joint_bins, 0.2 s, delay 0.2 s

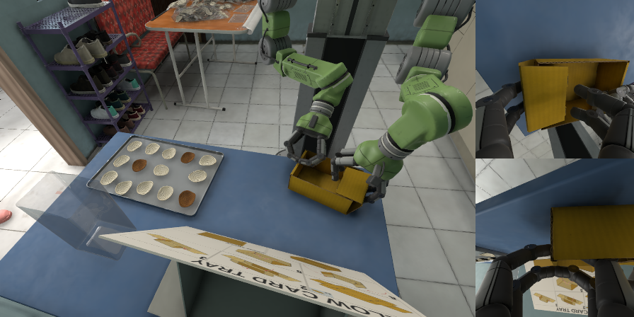R joints -41 -27 17 111 113 89 124, 438 -100 51, 71 -22 -66, 31 95 1, 2, tips 18 -9 129, 18 9 130, -18 5 129, -18 -6 129. L joints -13 -2 42 67 146 137 -141, 478 29 58, -9 -28 -96, -30 -91 29, 70, tips 19 35 135, 18 -51 147, -18 -50 146, -18 32 131. Torso joints 711. Base. Camera 901 -126 555, -65 -21 -73, -26 96 -5

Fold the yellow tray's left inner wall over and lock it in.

128 128 128 128 128 128 128 0 128 128 128 128 128 128 128 128 128 128 128 128 119 127 129 126 111 126 133 103 128 123 131 128 144 127 128 144 126 128 118 124 128 128 128 128
